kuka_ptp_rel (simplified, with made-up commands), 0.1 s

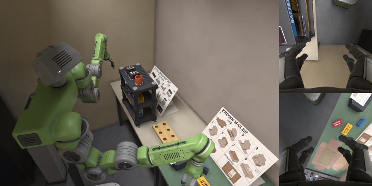R joints 15 20 91 4 66 -155 11, 557 -323 1160, 0 0 -100, 76 65 0, 70, tips 18 -43 147, 18 43 147, -18 44 147, -18 -44 147. L joints 76 36 76 5 109 160 46, 213 712 1192, 0 0 -100, -98 -22 0, 107, tips 19 62 147, 18 -62 147, -18 -62 147, -18 61 147. Torso joints 791. Base. Camera 266 -721 2022, 12 77 -62, 98 -18 -3

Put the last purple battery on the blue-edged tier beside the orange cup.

R: PTP_REL {A1 0.00, A2 -0.12, A3 0.20, A4 -0.03, A5 0.04, A6 -0.04, A7 0.04}
R: GRIP(70.1)
L: PTP_REL {A1 0.06, A2 0.01, A3 -0.02, A4 0.00, A5 0.04, A6 -0.01, A7 -0.04}
